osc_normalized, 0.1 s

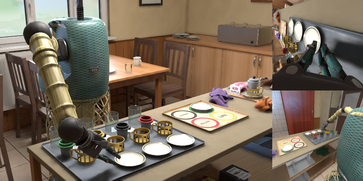R 903 -292 57, -6 72 -70, 6 -69 -72, 16. Base. Camera 1912 -858 669, -79 54 -29, 56 83 -1

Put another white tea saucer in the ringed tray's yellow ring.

[-0.006, 0.027, -0.036, 0.000, 0.000, 0.000, 0.71, 0.000, 0.000, 0.000]
